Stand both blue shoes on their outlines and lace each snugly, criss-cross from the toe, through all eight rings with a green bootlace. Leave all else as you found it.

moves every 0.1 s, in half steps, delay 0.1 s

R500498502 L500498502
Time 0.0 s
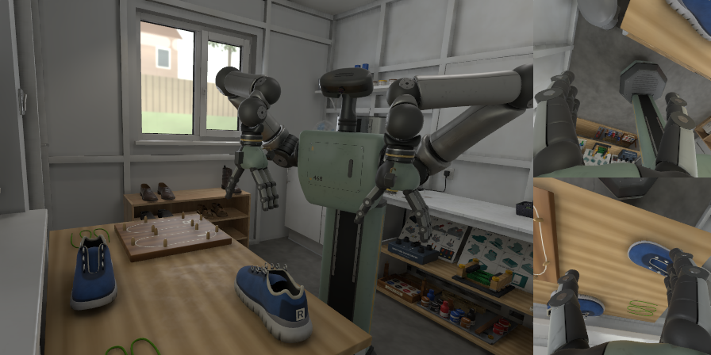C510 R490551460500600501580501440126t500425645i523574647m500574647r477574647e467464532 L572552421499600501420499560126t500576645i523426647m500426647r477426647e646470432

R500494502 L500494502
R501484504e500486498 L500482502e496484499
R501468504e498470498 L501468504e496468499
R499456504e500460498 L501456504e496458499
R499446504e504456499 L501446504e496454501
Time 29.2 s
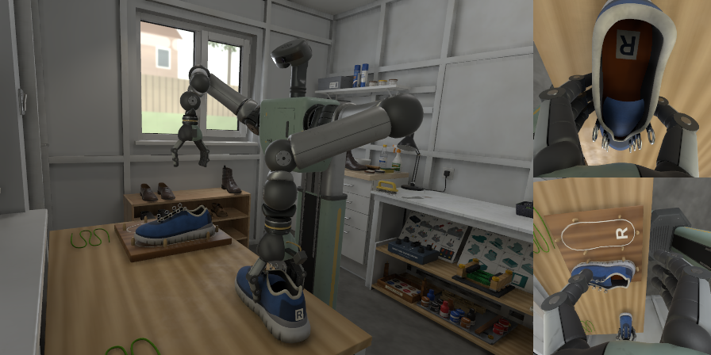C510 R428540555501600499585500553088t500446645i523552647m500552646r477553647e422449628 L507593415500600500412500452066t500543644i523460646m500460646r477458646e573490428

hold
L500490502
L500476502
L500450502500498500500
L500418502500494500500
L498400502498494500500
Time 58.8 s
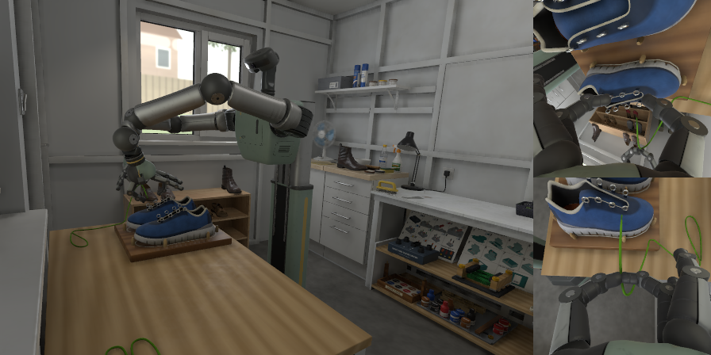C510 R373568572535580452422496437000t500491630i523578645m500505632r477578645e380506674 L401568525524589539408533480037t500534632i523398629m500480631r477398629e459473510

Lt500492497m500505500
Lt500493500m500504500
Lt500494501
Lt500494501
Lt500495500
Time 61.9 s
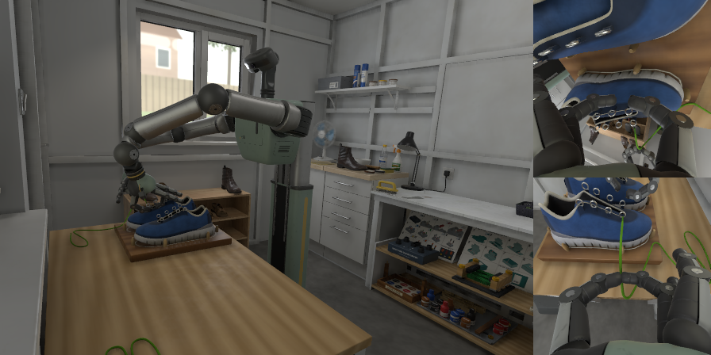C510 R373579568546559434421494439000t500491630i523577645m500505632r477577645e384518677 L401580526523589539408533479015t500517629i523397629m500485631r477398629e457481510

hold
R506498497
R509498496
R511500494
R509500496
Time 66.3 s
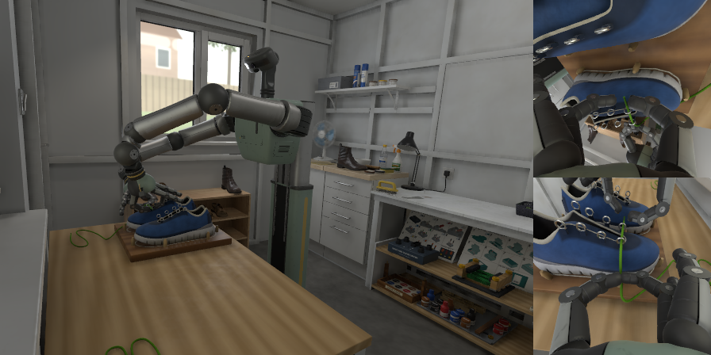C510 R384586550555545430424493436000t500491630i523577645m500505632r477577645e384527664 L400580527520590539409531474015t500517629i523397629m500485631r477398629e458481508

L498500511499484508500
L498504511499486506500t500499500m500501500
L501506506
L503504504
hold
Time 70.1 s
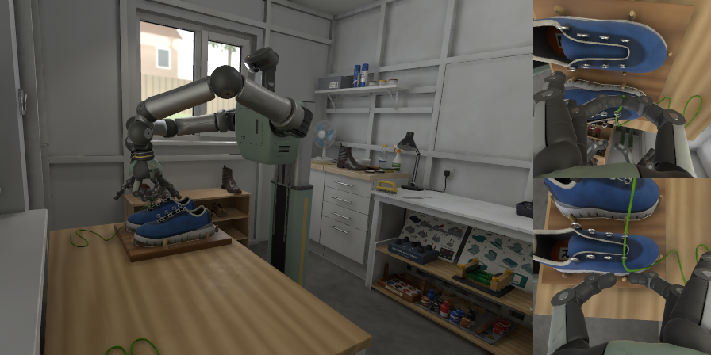C510 R389572547534584457422500438015t500483629i523603629m500515630r477602629e379509651 L405569513511599513418516445000t500509629i523413641m500496631r477417643e468468500

L501496504t500509500i500485488m500488500r500482487
L499502514t500509501i500491493m500489501r500487490
L495514529502502502500t500505501i500495495m500495501r500494496
L495532540511506502500t500502500r500497498
L493546542521510502500m500501500
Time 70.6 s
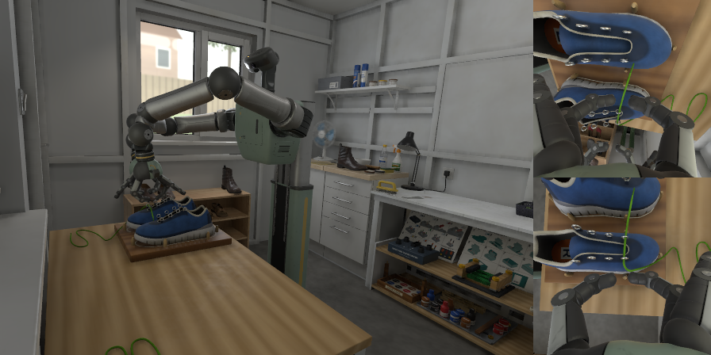C510 R389572547533585459421500438015t500483629i523603629m500515630r477602629e379508649 L404572518511598515417518447017t500518629i523399631m500484631r477397629e466471501

L494542534521510502500t500499500i500497497
L498528521515508503500i500496496
L502512510507504503500i500496496
L503502504502502502500i500496496
Li500496496
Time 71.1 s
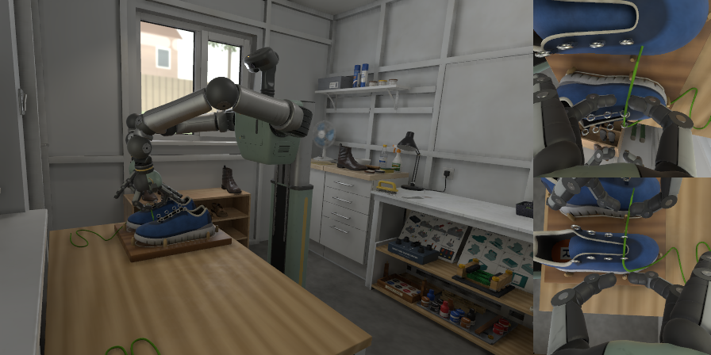C510 R389572547533585459421500438015t500483629i523603629m500515630r477602629e378508649 L402579524511596526413522455015t500517629i523401633m500484631r477397629e465477500

Li500496496
hold
hold
R501488504 L506484497
R499476508 L509464492i500496496
R495460515 L512438486
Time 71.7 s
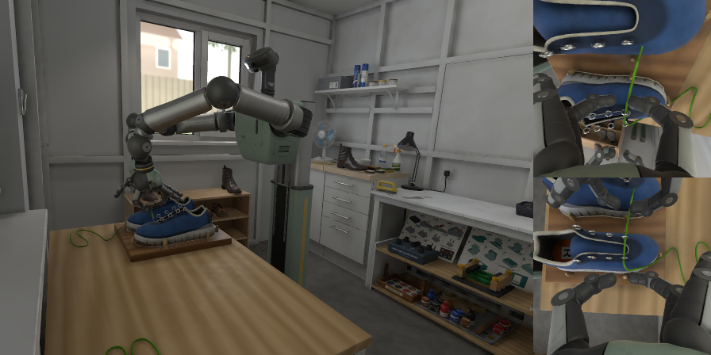C510 R388570547533585459421500438015t500483629i523603629m500515630r477602629e378507650 L403575523511596526413522455015t500517629i523402633m500484631r477397629e467475499

R491452520e494462509 L515422483
R493458516e496460509 L514432485i500496496
R496470511e497466507 L510454490
R499486504e500488498 L505480495
Re499498492
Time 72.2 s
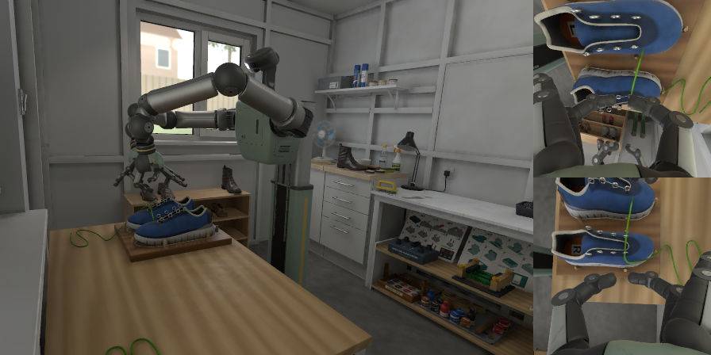C510 R386561551533585459421500438015t500483629i523603629m500515630r477602629e378500653 L405561519510596526413521455015t500517629i523402633m500484631r477397629e471466498

L502498500i500496496
hold
hold
hold
R502498502 L502498502i500496496
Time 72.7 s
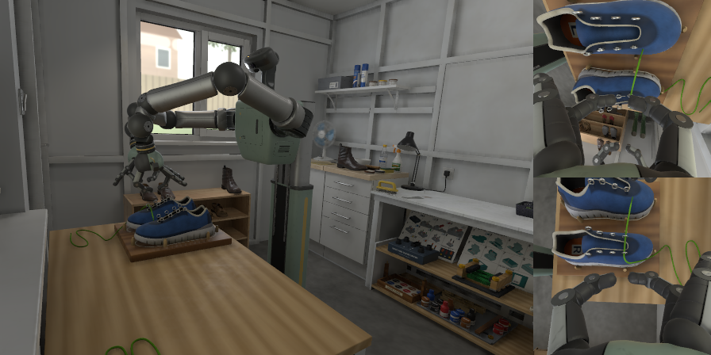C510 R386561551533585459421500438015t500483629i523603629m500515630r477602629e377500653 L405561519511596526413522455015t500517629i523402634m500484631r477397629e471466498

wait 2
L502498502
R504498501 Li500496496
hold
B500501504
B500504516
B500508532
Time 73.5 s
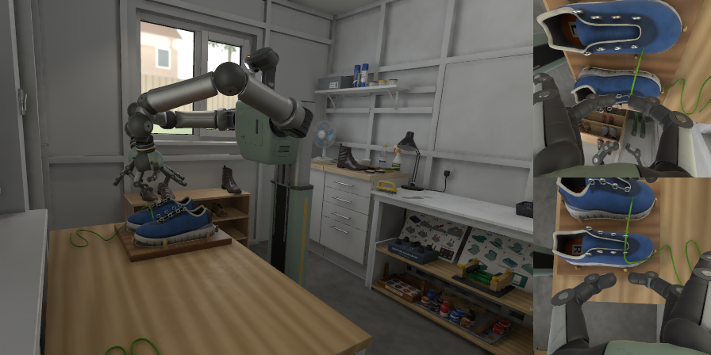C510 R387561550533585459422500438015t500483629i523603629m500515630r477602629e377500651 L406561519511596526414522454015t500517629i523403634m500484631r477397629e473466497

Li500496497 B501512547
R507498495 B501516558
B501518565
Li500496496 B500518568
B500517567
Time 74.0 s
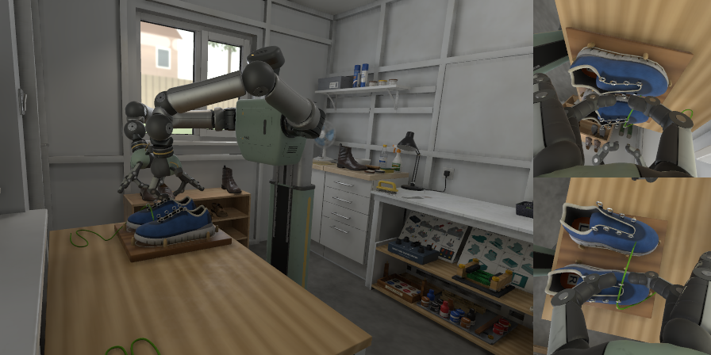C510 R407561519541585467436501423015t500483629i523603629m500515630r477602629e377500614 L432561492505596527425522438015t500517629i523400632m500484631r477397629e504466485

L501498506500500500500i500496497 B500516561
B500513550
B500509534
L499498504i500499499 B500504519
B501502509
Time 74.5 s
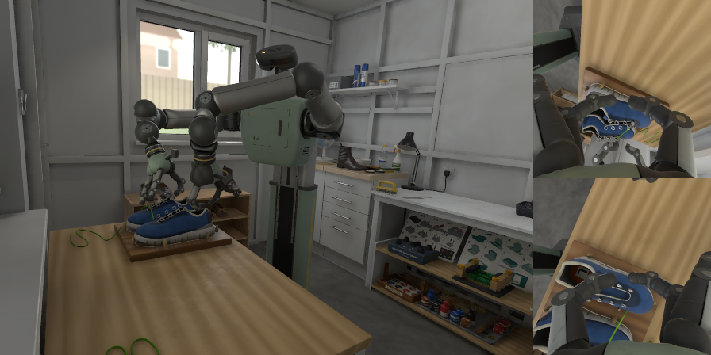C510 R431561496546585475451501413015t500483629i523603629m500515630r477602629e383500587 L460561474500596528437522425015t500517629i523397629m500484631r477397629e529466480

B502503516
B504507532
B505511548
B507515559
B507517566
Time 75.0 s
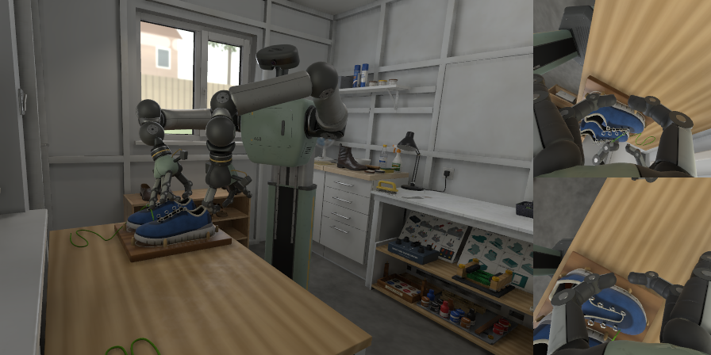C510 R448561480549585481464500407015t500483629i523603629m500515630r477602629e389500564 L481561463496596528449522417015t500517629i523398629m500484631r477397629e548466478

B507517568
B507516566
B507514560
B505512549
B503508534
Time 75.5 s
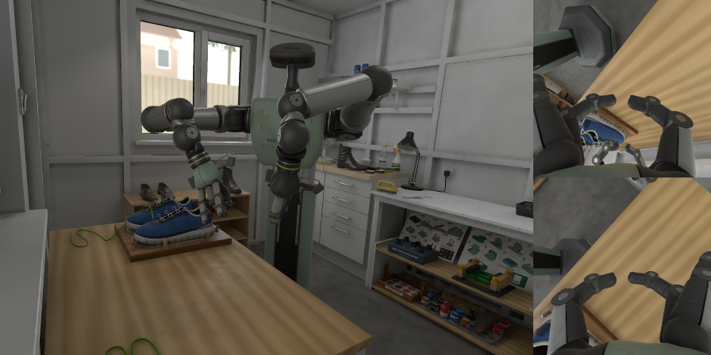C510 R482561461552585492485500401015t500483629i523603629m500515630r477602629e406500528 L517561451490596526467522408015t500517629i523398629m500484631r477397629e581466481

B502504518
hold
hold
hold
hold
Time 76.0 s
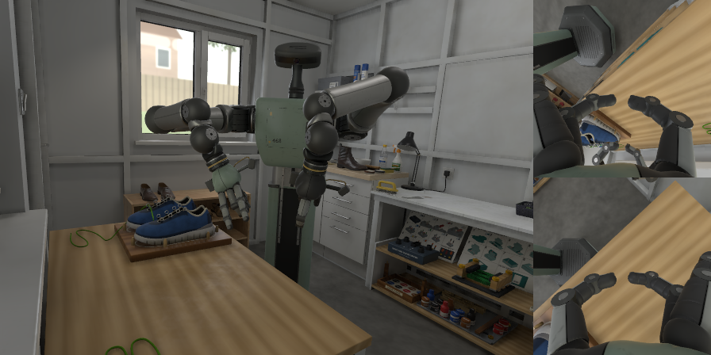C510 R489561458552585495489500401015t500483629i523603629m500515630r477602629e409500523 L524561449489596526472522407015t500517629i523398629m500484631r477397629e586466482

hold
hold
hold
hold
R489500508498494502500 L514492510498500498500
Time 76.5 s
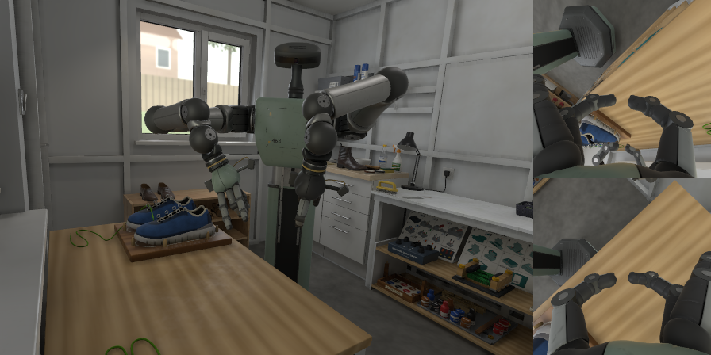C510 R489561458552585495489500401015t500483629i523603629m500515630r477602629e409500523 L525561449489596526472522407015t500517629i523398629m500484631r477397629e586466482

R474504513494486503500 L532486521496498499500
R451508521489474506500e481482518 L561474536491496496500
R429512533486464511500e472468527 L584464550487496494500
R408514541482454513500e468466534 L598458558485496495500
R393520548480446516500e467460541 L605456562486496492500
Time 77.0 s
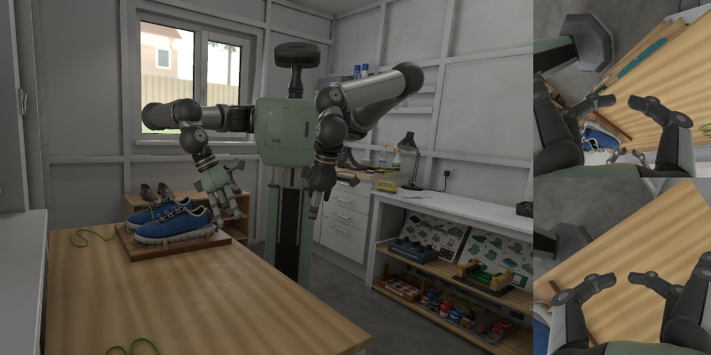C510 R476564463548588498512492401015t500483629i523603629m500515630r477602629e403494530 L539555457492598518475515404015t500517629i523398629m500484631r477397629e608459488

R388522547480444516500e471462540 L604456560486496492500
R387522547480444516500e473472541 L602456559486494492500
R388522547482444515500e475470541 L598458558486494492500
R387522549484442515500e480474538 L591464555488496492500e575482566
R388520547486440513500e485470531 L568472541491498494500e548476554
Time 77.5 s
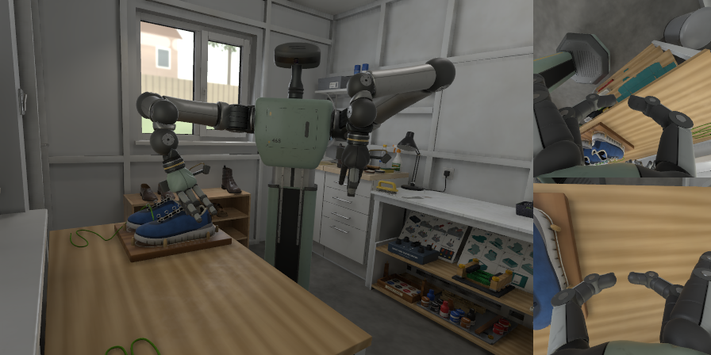C510 R444570476535594504561480424015t500483629i523603629m500515630r477602629e394486543 L567544473497600504480503402015t500517629i523398629m500484631r477397629e635454505

R388522545488438512500e490474524 L541482523495498495500e524484532
R386524545490438512500e492484522 L518492511e508494513
R387524547492438512500e490490524
R387522547492438512500
R387522549492438512500 L502498502
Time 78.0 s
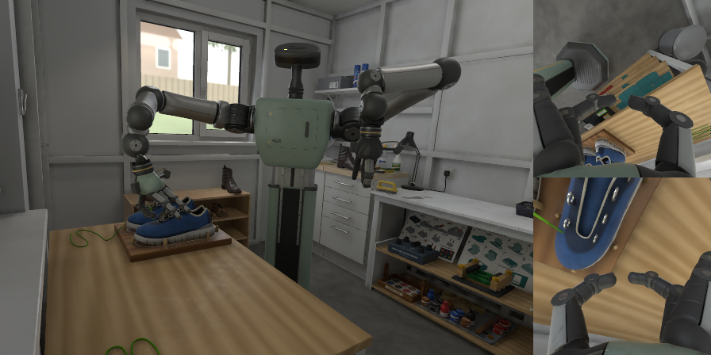C510 R410577489520597510596483477015t500483629i523603629m500515630r477602629e391482552 L574541477500600500481500402015t500517629i523398629m500484631r477397629e639452510

R387522551496438511500 L503498504
R390520546498440511500
R388522547501438508500
R388524547503436508500
R390522546503438508500
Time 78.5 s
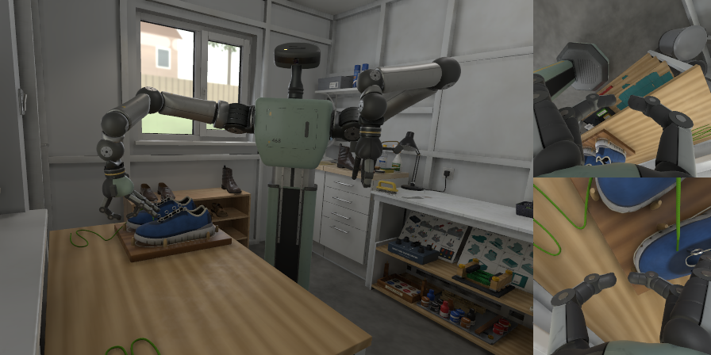C510 R381583501507599516595489528015t500483629i523603629m500515630r477602629e389483556 L574541477500600500482500402015t500517629i523398629m500484631r477397629e639452510

R389522549503438508500
R389522549505442505500e496522503
R388522547503448506500e495530505
R394520544501466504500e498536498
R400518542501482504500e500532490
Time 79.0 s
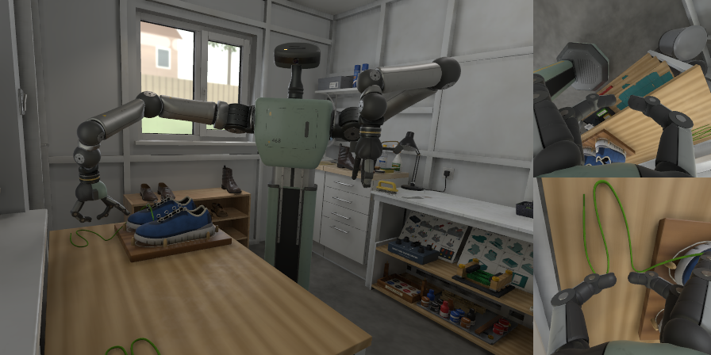C510 R350590513493598519569491572015t500483629i523603629m500515630r477602629e387489558 L574541477500600500481500402015t500517629i523398629m500484631r477397629e639452510

R429514533501492504500e505528485
R457508520
R481502509
hold
hold
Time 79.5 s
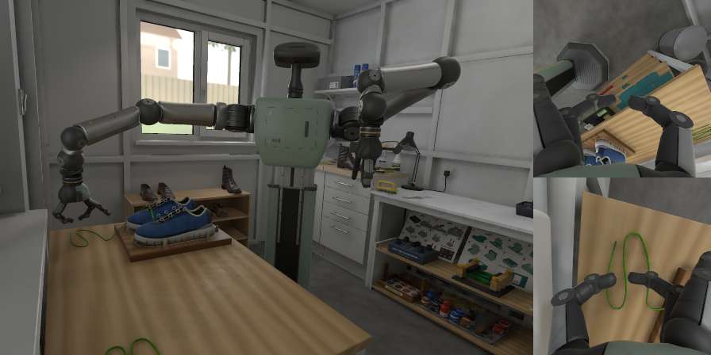C510 R336593519491598519565492575015t500483629i523603629m500515630r477602629e388493556 L574541477500600500481500402015t500517629i523398629m500484631r477397629e639451510

R502496502500500500500
hold
hold
R504498501
hold
L504500501
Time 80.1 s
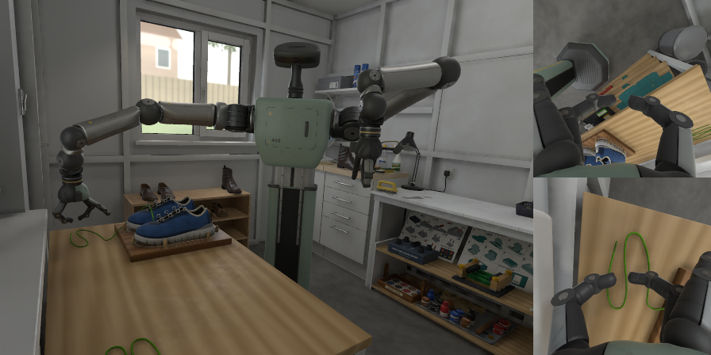C510 R336593518491598519565491575015t500483629i523603629m500515630r477602629e388493556 L574541477500600500481500402015t500517629i523398629m500484631r477397629e639451510

hold
hold
hold
R506506489
R512516476500498500500
R517526458500496500500
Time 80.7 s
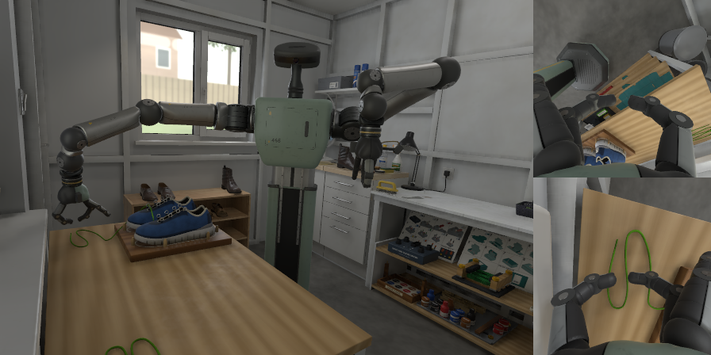C510 R337595516491598519565491576015t500483629i523603629m500515630r477602629e389495552 L574541477500600500482500402015t500517629i523398629m500484631r477397629e639452510

R517532450500496500500e530542440
R517536456e532546441
R512536467500498500500e534544449 L502498502
R505528483498498500500e526536465
R499522496
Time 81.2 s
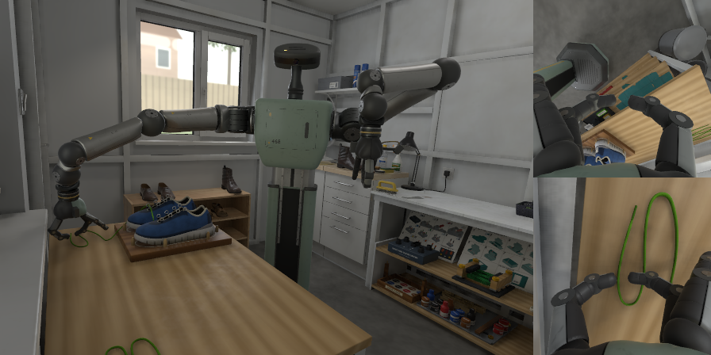C510 R340605505491598519563491577015t500483629i523603629m500515630r477602629e396505540 L574541477500600500481500402015t500517629i523398629m500484631r477397629e639452510

R498512502
R502502502
hold
hold
hold
hold
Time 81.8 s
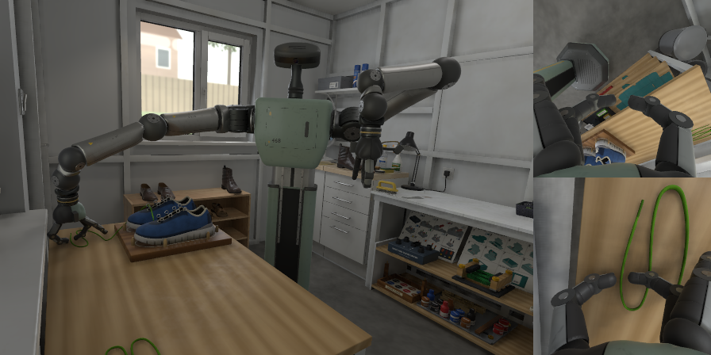C510 R339607505491598518563491577015t500483629i523603629m500515630r477602629e398507538 L574541477500600500481500402015t500517629i523398629m500484631r477397629e639452510

hold
R503498504
hold
R503500504
R502500502
hold
R505500503
R505500503
Rt500504500m500497500
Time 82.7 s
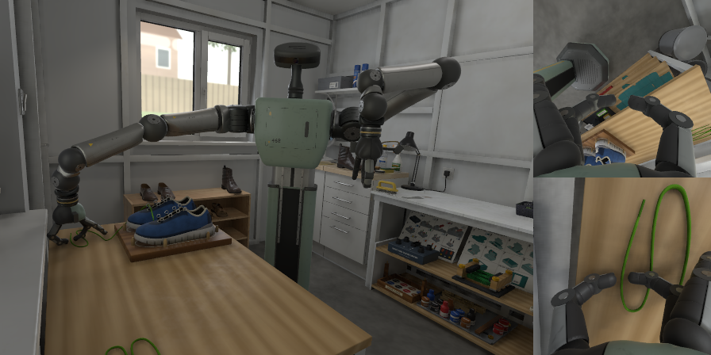C510 R339607505491598518563491577015t500483629i523603629m500515630r477602629e398508538 L574541477500600500481500402015t500517629i523398629m500484631r477397629e639452510

Rt500505500m500495500
hold
Rt500504500m500495500
Rt500503500m500495500
Rt500503500m500495500
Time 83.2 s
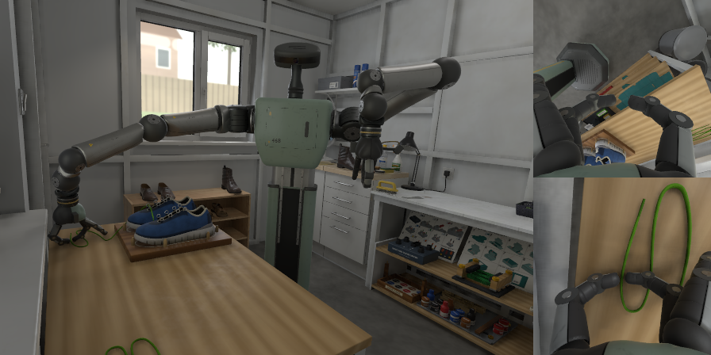C510 R339607505491598518563491577004t500488629i523603629m500510630r477602629e398508538 L574541477500600500481500402015t500517629i523398629m500484631r477397629e639452510

Rt500503500m500495500
Rt500504500m500496500
Rt500504500m500495500
Rt500504500m500495500
Rt500505500m500494500
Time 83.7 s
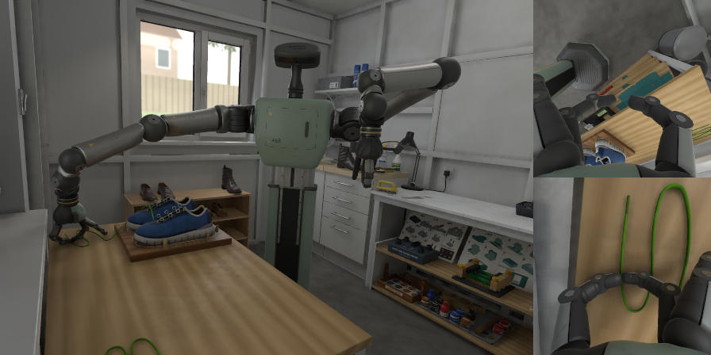C510 R339607505491598518563491577000t500491630i523603629m500506631r477602629e398508538 L574541477500600500481500402015t500517629i523398629m500484631r477397629e639452510

R503500504t500502498m500495497r500500501
Rt500506495i500497503m500490493r500498502
Rt500510493i500494505m500484489r500495505
Rt500511493i500492506m500484489r500494505
Ri500493505r500494505
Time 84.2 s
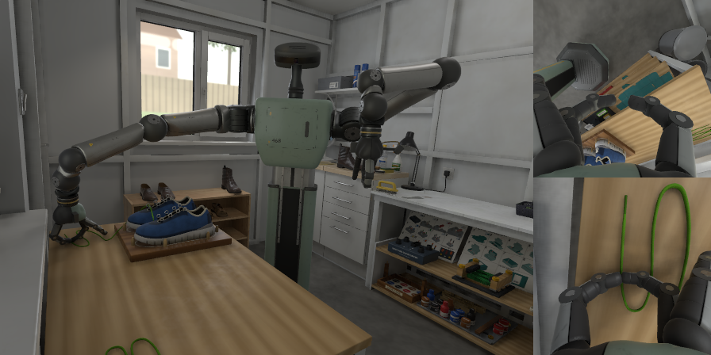C510 R339607505491598518563491577000t500491630i523599632m500505632r477600631e398508538 L575541477500600500481500402015t500517629i523398629m500484631r477397629e639452510

Ri500494505r500494505
Ri500493504r500494505
R505490503i500493504r500493505
R507478505i500493504
R510452508i500493504
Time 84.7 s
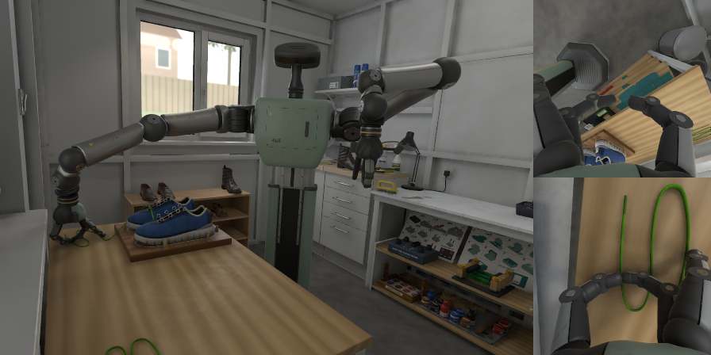C510 R340606505491598518563491577000t500492630i523588640m500505632r477592638e397505540 L574541477500600500481500402015t500517629i523398629m500484631r477397629e639452510

R516418511i500493504r500496502
R521390515500502500500i500493504r500496502
R525380516500506500500i500494503r500496503
R525380514498514500500r500495503e487434539
R524386510496528501500r500496502e498424525
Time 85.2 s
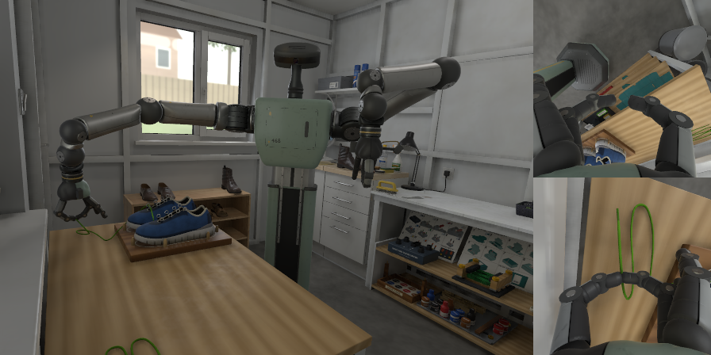C510 R344581508491598518565492576000t500492630i523579645m500505632r477586642e389487554 L574541477500600500481500402015t500517629i523398629m500484631r477397629e639452510

R533398504496542501500r500501499e509418515
R558422494494554503500r500501499e509430515
R582448481494560503500r500499500e508450513
R604474469494562501500e507470505
R615492461494562501500r500497502e503492495
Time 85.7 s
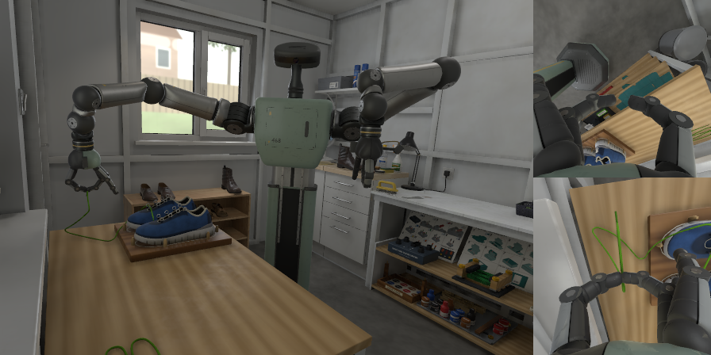C510 R358561506496599515592497540000t500492630i523578645m500505632r477583643e390471560 L574541477500600500482500402015t500517629i523398629m500484631r477397629e639452510

R618500456496564501500r500496502e504498489
R616500457496562499500e507500481
R620500456498562498500r500499500e510500474
R617500459498562498500r500499500e511502470
R617500459497562496500r500499500e512502467
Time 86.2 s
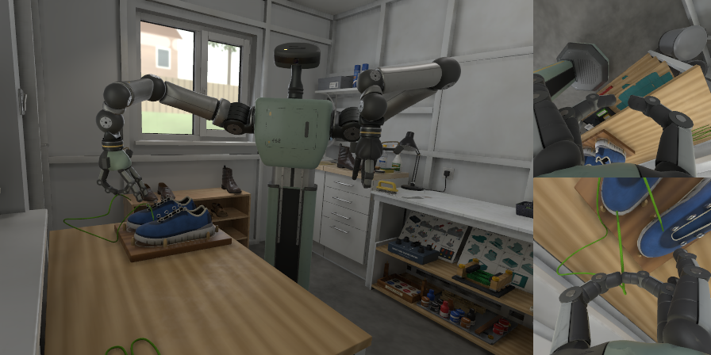C510 R390561494503599512599499483000t500492630i523578645m500505632r477579645e392471556 L574541477500600500481500402015t500517629i523398629m500484631r477397629e639452510

R618500458497562496500
R615500459500560498500
R618500456499562496500
R620500456501564496500
R616500457501562496500e529502446
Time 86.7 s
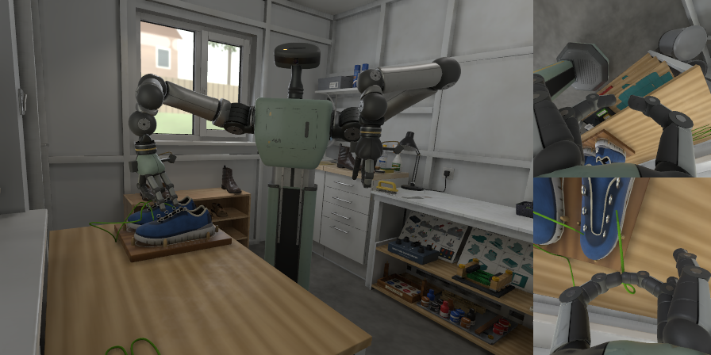C510 R422562483511599507573497432000t500492630i523578645m500505632r477577645e396472545 L575541477500600500481500402015t500517629i523398629m500484631r477397629e639452510

R615500459503560495500e535496445
R616498457503562493500e543490444
R615500459505562493500e543500444
R615500461505558493500e545506443
R615502459503550495500
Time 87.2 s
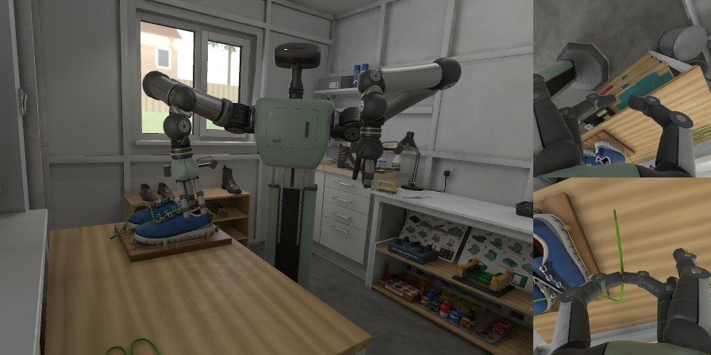C510 R454562471518598503525499403000t500492630i523578645m500505632r477577645e407471530 L575541477500600500481500402015t500517629i523398629m500484631r477397629e639452510

R611500460501538496500
R609500462502522498500
R594500467500510498500 L500498502
R567498478
R539498489
